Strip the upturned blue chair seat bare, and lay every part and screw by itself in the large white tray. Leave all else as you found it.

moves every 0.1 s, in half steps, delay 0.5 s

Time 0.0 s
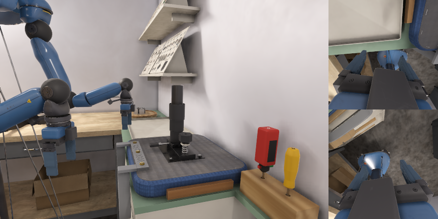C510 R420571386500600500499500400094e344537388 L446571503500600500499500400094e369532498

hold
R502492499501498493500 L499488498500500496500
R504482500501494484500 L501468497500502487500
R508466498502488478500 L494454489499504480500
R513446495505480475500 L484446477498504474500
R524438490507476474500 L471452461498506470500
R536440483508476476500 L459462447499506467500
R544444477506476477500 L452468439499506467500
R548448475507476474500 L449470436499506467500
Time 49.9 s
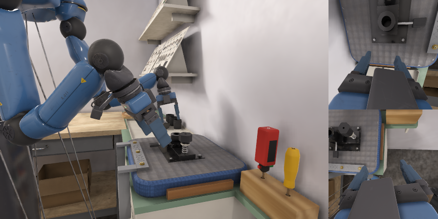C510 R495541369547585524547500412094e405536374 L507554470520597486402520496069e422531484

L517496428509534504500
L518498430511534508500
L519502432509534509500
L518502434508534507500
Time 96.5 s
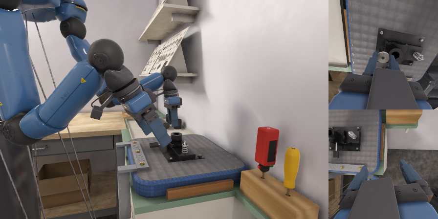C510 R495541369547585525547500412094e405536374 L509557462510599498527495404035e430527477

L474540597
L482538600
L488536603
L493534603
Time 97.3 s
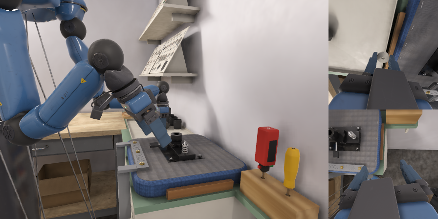C510 R495541369547585525547500412094e405536374 L495575506500600499527500404035e419532491

L500536518
L500534504
L500520500
L500506500500500500512
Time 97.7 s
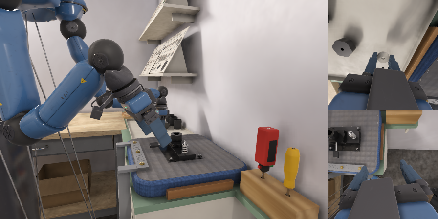C510 R495541369547585525547500412094e405536374 L494582525500600499527499404035e420531498

hold
hold
hold
hold
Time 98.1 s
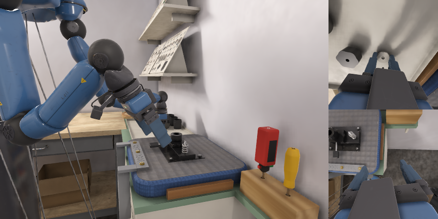C510 R495541369547585525547500412094e405536374 L494591533500600500527500404035e421530500

hold
hold
hold
L500472500
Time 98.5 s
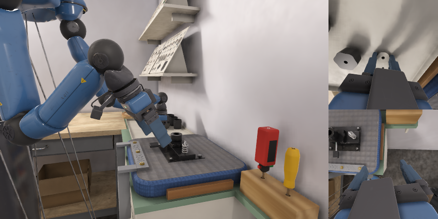C510 R495541369547585525547500412094e405536374 L494592533500600500527500404043e421530500

L499446494500500500495
L499438471
L497442443500502500500
L496452419500504500500
L496462401500504500500
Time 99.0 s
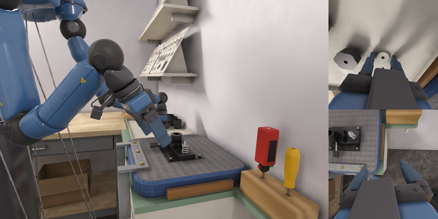C510 R495541369547585525547500412094e405536374 L494592533500600500527500404047e421530500

L500466396500504500500
L506466395499504498500
L514466398499504494500
L522468400498506492500
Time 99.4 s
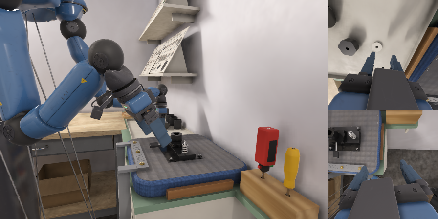C510 R495541369547585524547500412094e405536374 L494578525501600500526500403042e420531497

L530468401498506492500
L537466402498504492500
L539468403496504493500
L539468403497504495500
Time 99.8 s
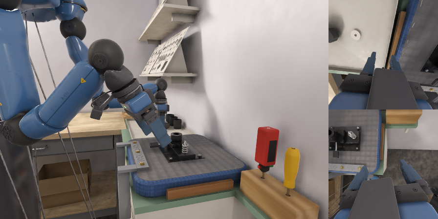C510 R495541369547585525547500412094e405536374 L494570502502600501523500403042e417532490

L539470403496504497500
L537474402497506499500
L536480400499506503500
L533486399499504507500
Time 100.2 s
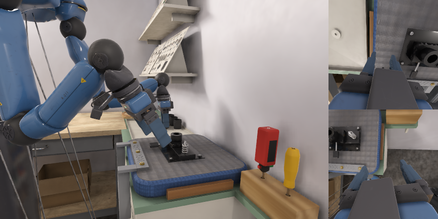C510 R495541369547585524547500412094e405536374 L501562480509600500519498402042e420532484

L528494398501504511500
L526498398502504512500
L525498401503504510500
L525502410500504504500
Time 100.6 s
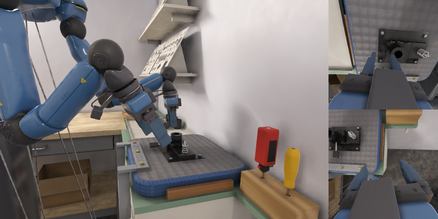C510 R495541369547585524547500412094e405536374 L509557461510599499516497401042e430527477

L518516439498504501500
L509526470
L502520490499502498500
hold
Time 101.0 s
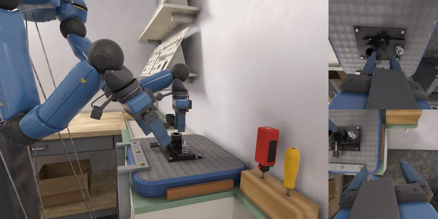C510 R495541369547585524547500412094e405536374 L516555435501600500513500401042e442517465

hold
hold
L500518500
L502536499
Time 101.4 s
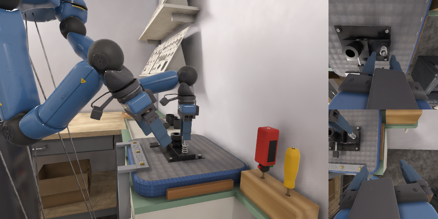C510 R495541369547585525547500412094e405536374 L520559423500600501511501401042e448510457

L500542500
L500538500
L500522500
L500506500
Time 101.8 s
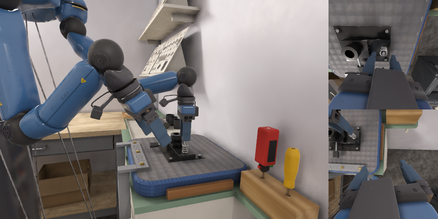C510 R495541369547585525547500412094e405536374 L519560424500600500510500401042e447510457

hold
L500500500500500500460
L500500500500500500460
L500500500500500500460
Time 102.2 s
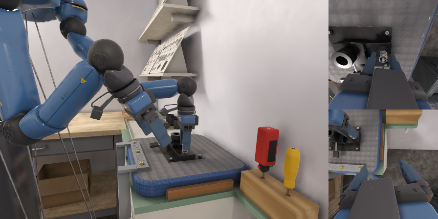C510 R495541369547585525547500412094e405536374 L519569423500600500510500401042e447511457

hold
hold
L498498501500500500471
hold
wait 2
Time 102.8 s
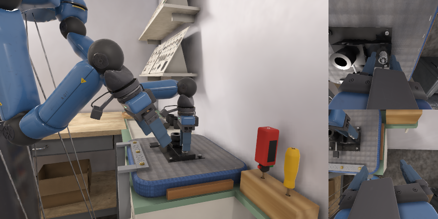C510 R495541369547585525547500412094e405536374 L520569423500600500510500401042e447510457

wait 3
L500472500
L500444500
L500428500499500498500
L500422504497500495500
L493436526495498491500
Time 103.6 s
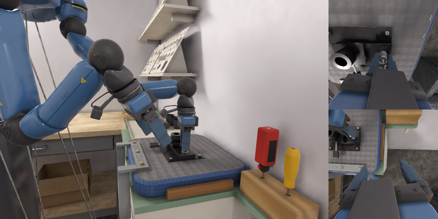C510 R495541369547585525547500412094e405536374 L519569423500600500510500401024e447511457

L485458553496498488500
L478482579496496488500
L476496596495494487500
L475502603497494486500
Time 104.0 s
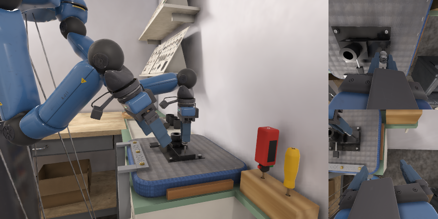C510 R495541369547585525547500412094e405536374 L520561423501600500510500401024e447510457

L473504604501496488500
L471510601501496493500
L469520597504494498500
L467530596504494503500
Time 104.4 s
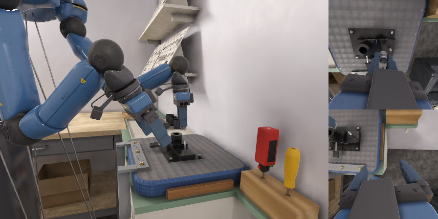C510 R495541369547585525547500412094e405536374 L517549434510599496512495401024e441517464

L466538595505494506500
L467544592505494509500
L467546592504494512500
L467548592503494514500
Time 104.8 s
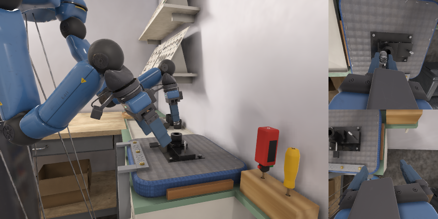C510 R495541369547585525547500412094e405536374 L511550457519598495515492401024e430527476

L468548589503496514500
L478550588501496515500
L490552589501494515500
L505550583500494509500
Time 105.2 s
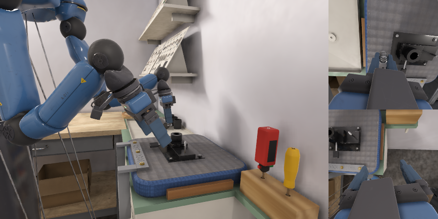C510 R495541369547585525547500412094e405536374 L504558478515599499520496402024e422531483

L513548572
L512544550502498499500
L508540528502498499500
L503538510
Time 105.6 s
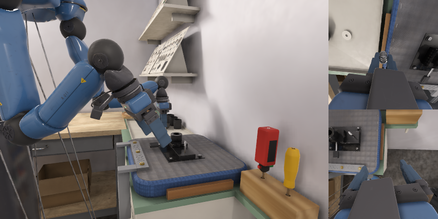C510 R495541369547585525547500412094e405536374 L497569498504600500523499403024e419532489

L500534500
L499520498
L500506500499500498513
hold
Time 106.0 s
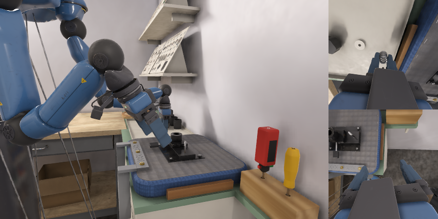C510 R495541369547585525547500412094e405536374 L499580514500600500527500404024e422530494

hold
hold
hold
hold
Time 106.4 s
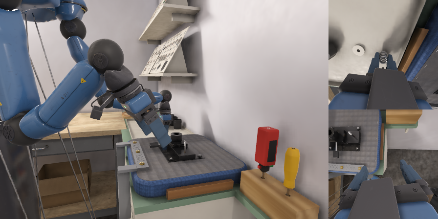C510 R495541369547585525547500412094e405536374 L499587515500600500527500404024e422530494

hold
hold
L500474500
L498448496500500500507
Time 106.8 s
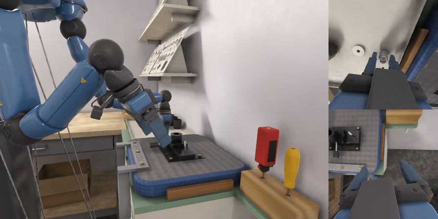C510 R495541369547585525547500412094e405536374 L500587515500600500527500404037e422530494

L488438477501500497500
L474440455502500495500
L463448434503500492500
L459460418504500491500
L465470408503500489500
L476476402502500490500
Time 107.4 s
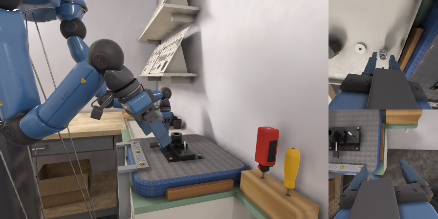C510 R495541369547585525547500412094e405536374 L500583515501600500527500404037e422530494

L488482398502500490500
L498484397502500490500
L501486398502500490500
L502486395502500490500
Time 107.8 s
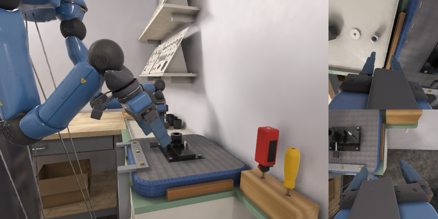C510 R495541369547585525547500412094e405536374 L492570501507600502527500404044e413534488

L502486395503500489500
L502486395502500487500
L501488398501500488500
L500494410502500490500
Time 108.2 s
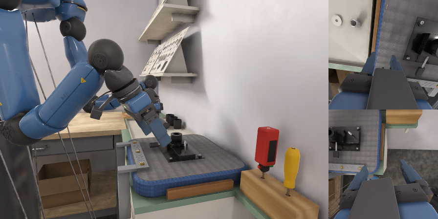C510 R495541369547585525547500412094e405536374 L489565479515599505527500404044e406535483

L502514443501500493500
L502530474499500494500
L501522493
hold
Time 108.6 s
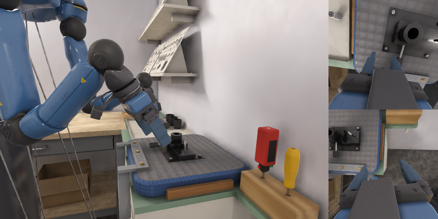C510 R495541369547585524547500412094e405536374 L489562456523597507527501404044e406535478

hold
L500500500
L500502500
L500514500
